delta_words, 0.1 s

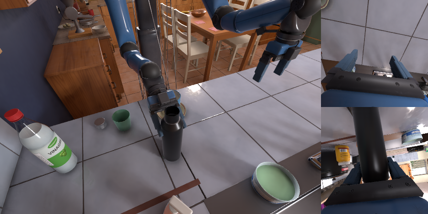R 19 395 297, 32 47 -82, 93 0 36, 71. L 389 322 482, 0 100 0, 93 0 37, 94. Camera 559, -3 70 71, 100 5 0

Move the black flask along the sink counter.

R left 1 down 2 away 1 tipaway 0 open 23 L right 0
